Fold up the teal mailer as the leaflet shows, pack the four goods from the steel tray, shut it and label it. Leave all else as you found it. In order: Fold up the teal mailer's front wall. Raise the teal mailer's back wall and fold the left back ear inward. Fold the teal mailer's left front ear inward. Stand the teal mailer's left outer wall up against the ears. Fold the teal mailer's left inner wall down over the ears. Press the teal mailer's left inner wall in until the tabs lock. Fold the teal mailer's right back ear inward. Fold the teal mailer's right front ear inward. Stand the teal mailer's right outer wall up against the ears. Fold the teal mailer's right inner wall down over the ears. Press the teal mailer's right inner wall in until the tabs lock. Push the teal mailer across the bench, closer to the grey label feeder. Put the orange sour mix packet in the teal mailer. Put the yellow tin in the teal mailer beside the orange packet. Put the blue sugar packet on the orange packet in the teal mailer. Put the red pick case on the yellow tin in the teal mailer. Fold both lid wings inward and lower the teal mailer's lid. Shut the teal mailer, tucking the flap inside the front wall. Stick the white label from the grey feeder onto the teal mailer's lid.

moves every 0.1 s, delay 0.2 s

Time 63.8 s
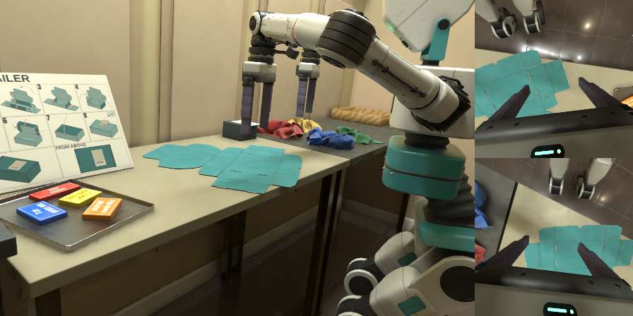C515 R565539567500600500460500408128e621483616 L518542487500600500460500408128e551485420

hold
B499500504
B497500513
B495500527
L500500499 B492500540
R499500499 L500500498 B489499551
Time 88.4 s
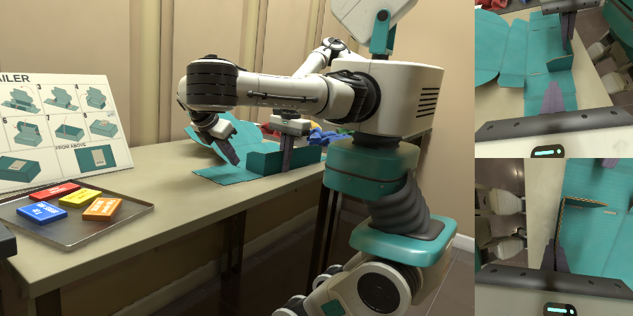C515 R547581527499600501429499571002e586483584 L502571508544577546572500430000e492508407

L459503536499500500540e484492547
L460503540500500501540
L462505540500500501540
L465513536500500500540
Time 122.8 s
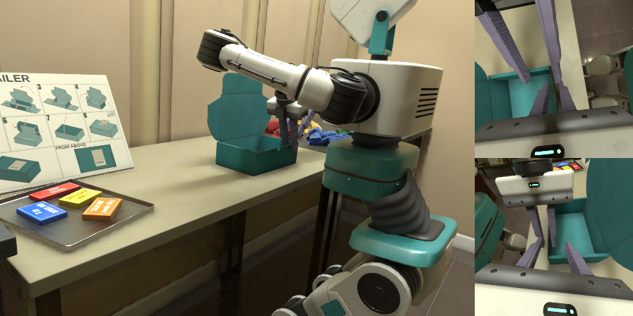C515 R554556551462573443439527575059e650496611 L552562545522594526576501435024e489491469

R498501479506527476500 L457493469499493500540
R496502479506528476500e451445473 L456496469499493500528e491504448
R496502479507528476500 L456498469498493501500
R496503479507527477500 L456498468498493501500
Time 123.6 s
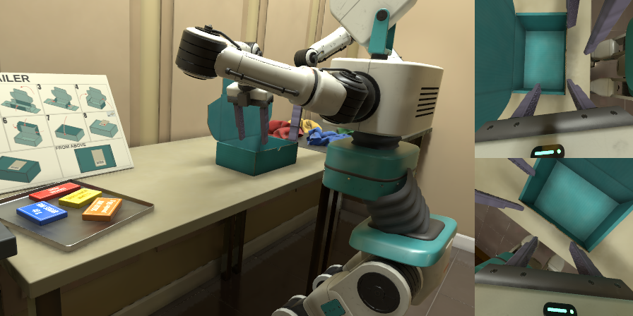C515 R552558532498598482534518592083e609459583 L515556516516595528588500452069e486497425

R483529498514522501500 L462504461498493501500
R479520509513513507500 L463505460498493500500
R480510515508506506500 L464506461498492500500
R480503516503502503500 L465506460499492501500
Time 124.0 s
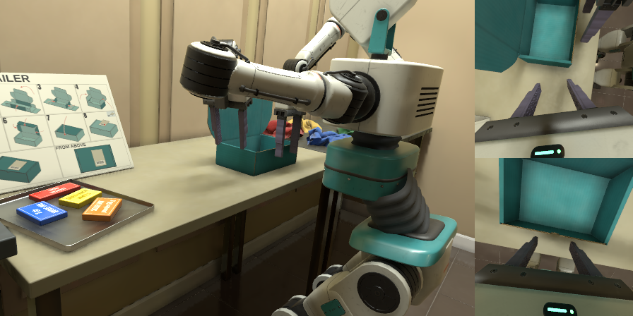C515 R545569531497600502563500577083e595454561 L499558499513595529592499462069e493504405

R477501520500501501500 L464505460499493501500
R474500522500501501500 L464505460498493501500
R473500524500502501500 L464506460498493501500
R474500524 L464506460499493500500
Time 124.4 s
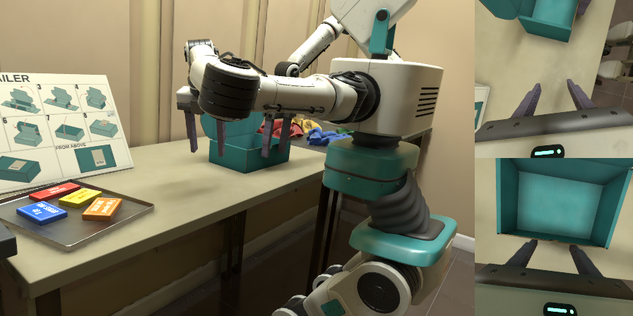C515 R535570538494600504565500576083e592457563 L484560480509595529596499472069e503510392

R477500521500501500500 L464505460499493500500
R483500515 L464505460498493501500
R498500501e499498495 L464505460498493501500e509507492
R511500489e504490490 L464505460498492501500e507507494
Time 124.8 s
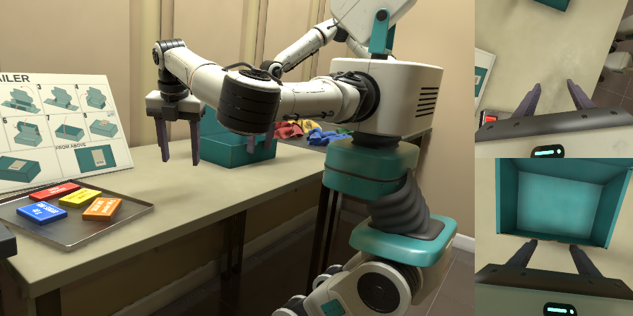C515 R525570547495600504567500574083e588463567 L468562462506596528598499483069e510513385

R511500489e504492493 L464505460499492501500e504504496
Re501498498 L465506460499493500500
L464506460498493501500
L464505461498493501500
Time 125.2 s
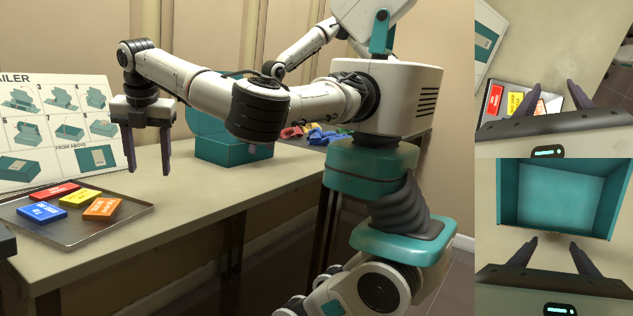C515 R528570544494600505567500574083e589460565 L453564444503596528600499494069e512515383

L468504466499494501500
L474504472499495501500
L485502484499497501500
hold
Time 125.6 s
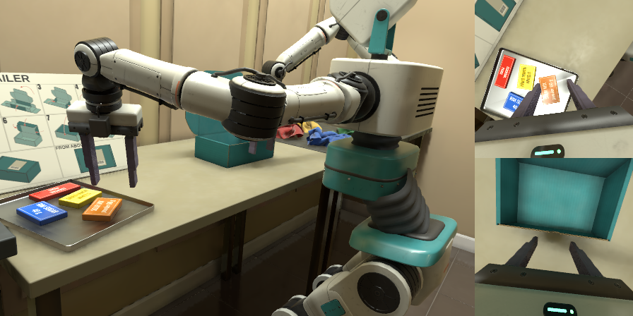C515 R528570544494600505567500574083e589460565 L440567428500596526600499503069e510514385

L499500500
hold
hold
hold
R500500499
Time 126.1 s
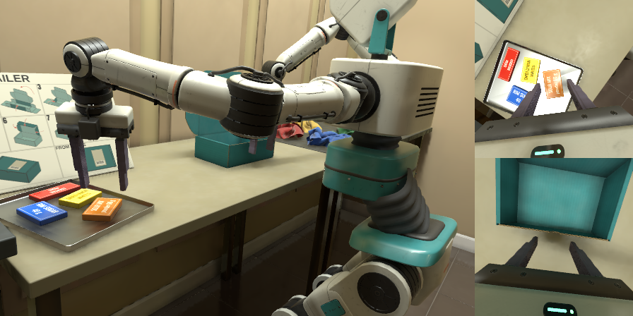C515 R528570544494600504567500574083e589461565 L439567427499597526600500504069e510514385

R499500498
hold
hold
hold
L499512500500501500500
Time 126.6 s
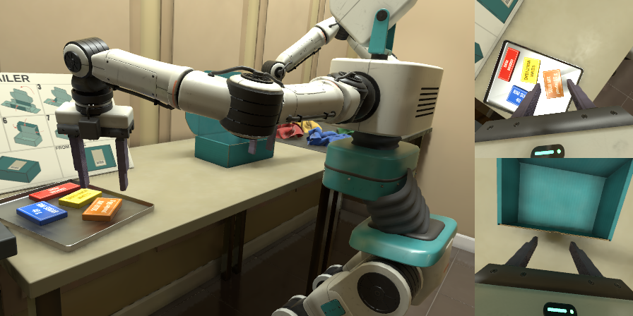C515 R528570543494600504567500574083e589461564 L439567427499597526600500504069e510514385

L498525499500502500500
R500500500 L498530499
L499527500
L500517500
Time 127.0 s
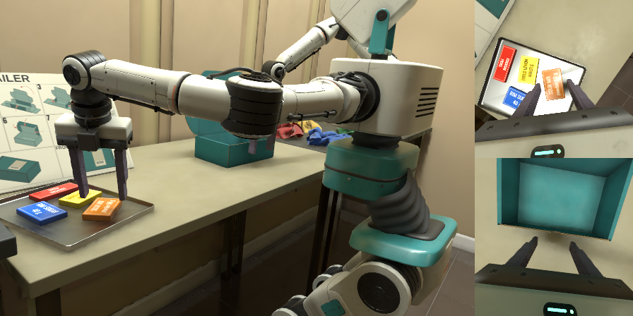C515 R528570543494600504567500574083e589461564 L438575426500597526600500502069e510514385

hold
hold
L500500500500500500497
hold
hold
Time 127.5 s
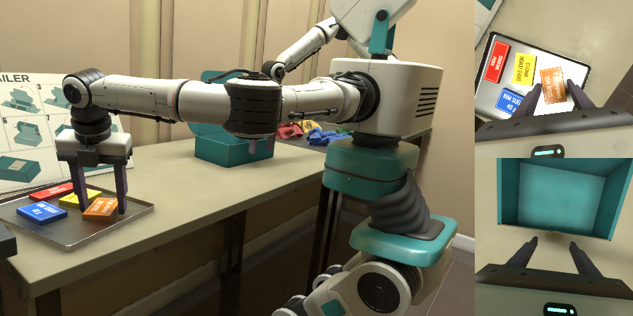C515 R528570543494600504567500574083e589461564 L438580426499597526600500502069e510514385

L500500500500500500497
hold
L500500500500500500497
hold
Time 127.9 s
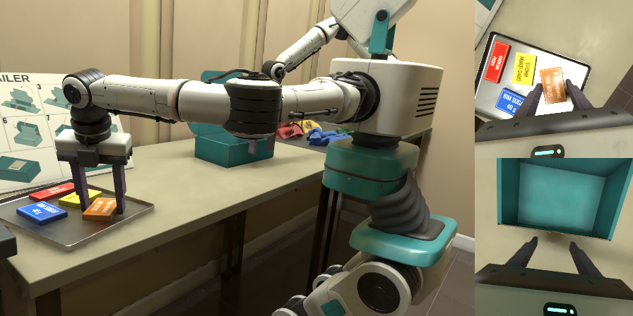C515 R528570543494600504567500574083e589461564 L438580426499597526600500502063e510514385

L500500500500500500497
hold
L500500500500500500497
hold
